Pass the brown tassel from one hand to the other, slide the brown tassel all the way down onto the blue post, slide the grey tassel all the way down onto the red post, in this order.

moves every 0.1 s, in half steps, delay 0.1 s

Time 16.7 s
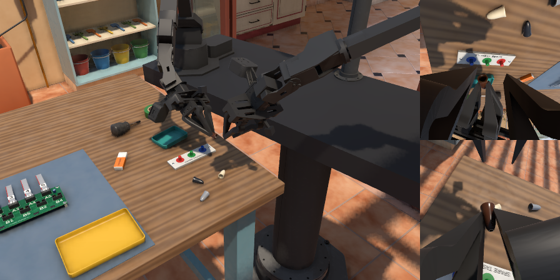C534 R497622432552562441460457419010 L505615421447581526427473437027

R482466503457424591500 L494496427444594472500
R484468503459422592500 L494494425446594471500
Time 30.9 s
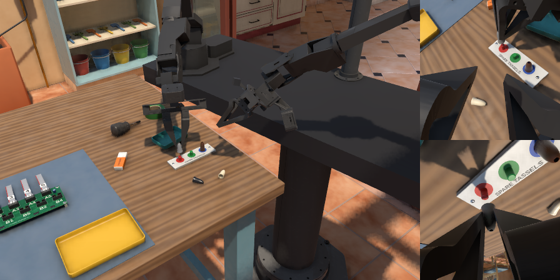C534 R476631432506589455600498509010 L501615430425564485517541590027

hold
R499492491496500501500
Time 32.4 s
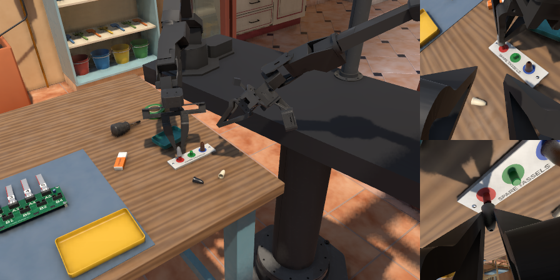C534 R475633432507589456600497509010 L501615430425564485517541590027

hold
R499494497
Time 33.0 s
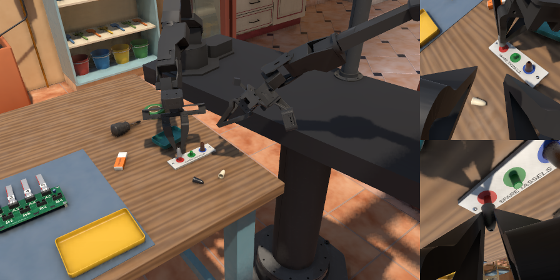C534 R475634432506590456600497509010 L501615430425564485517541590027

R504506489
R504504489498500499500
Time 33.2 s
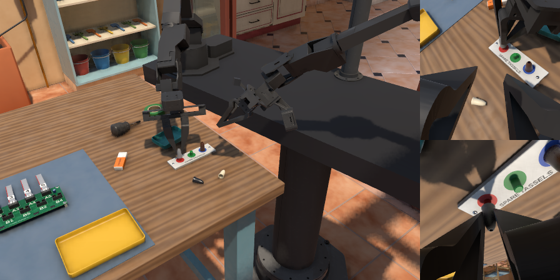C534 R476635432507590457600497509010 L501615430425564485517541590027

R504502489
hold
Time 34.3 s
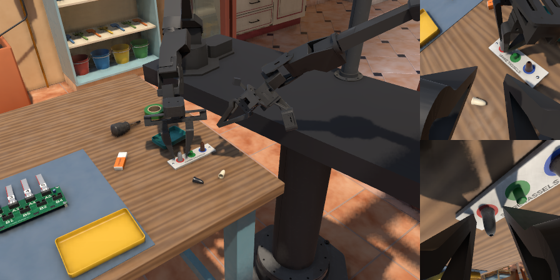C534 R476638432506591458600497509027 L501615430425564485517541590027

R494442498
R494410506492502500500
R492380512
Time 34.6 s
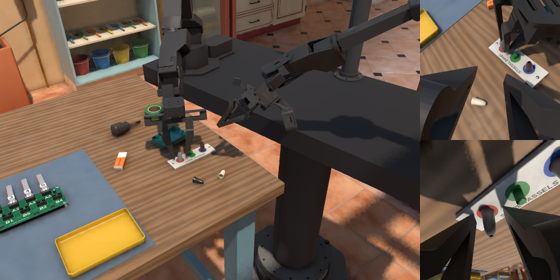C534 R476638432506591459600497509027 L501615430425564485517541590027

R492360520
R490354526
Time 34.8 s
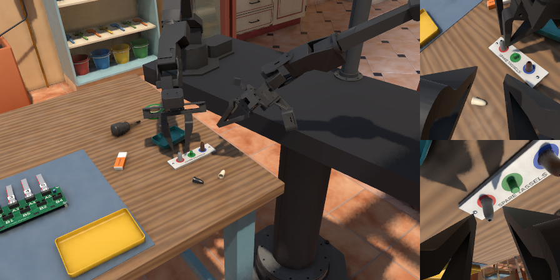C534 R476631434506591458600497508027 L501615430425564485517541590027

R490362524491500501500
R491380516489500501500
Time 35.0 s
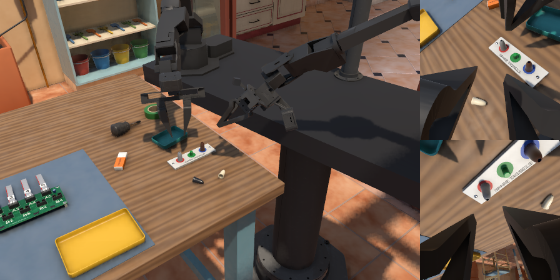C534 R475622436506590458600497508027 L501615430425564485517541590027

R493412508
R496440501491502501500
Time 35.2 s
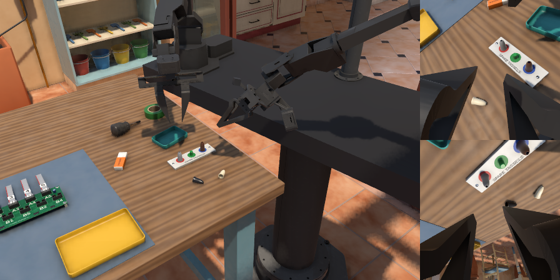C534 R475614438506590457600497508027 L501615430425564485517541590027

hold
hold
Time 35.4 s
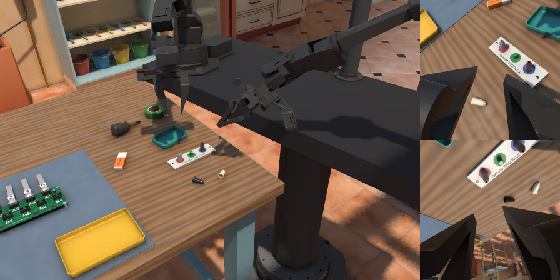C534 R474611439506590456600497508027 L501615430425564485517541590027

hold
hold
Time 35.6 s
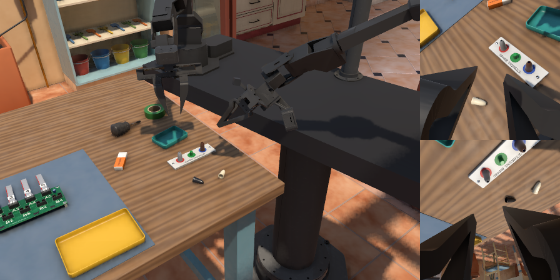C534 R474611439506590457600498508027 L501615430425564485517541590027

hold
hold
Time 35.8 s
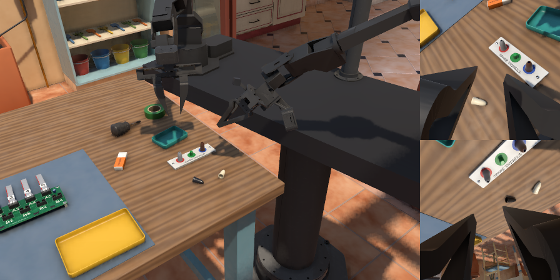C534 R474611439505590457600498508027 L501615430425564485517541590027

hold
hold
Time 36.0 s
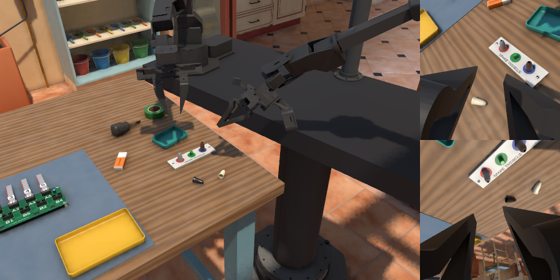C534 R474611439505590457600498508027 L501615430425564485517541590027

hold
hold
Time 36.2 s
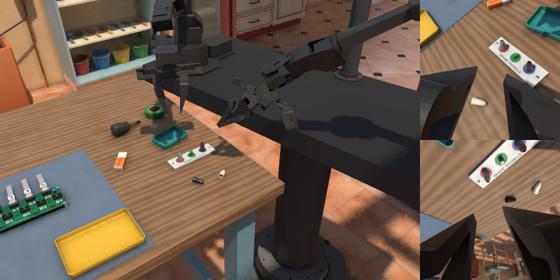C534 R474611439505590457600498508027 L501615430425564485517541590027

hold
hold
hold
hold
hold
hold
hold
hold
hold
hold
hold
hold
hold
hold
hold
hold
hold
hold
hold
hold
hold
hold
hold
hold
hold
L496464501
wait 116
done
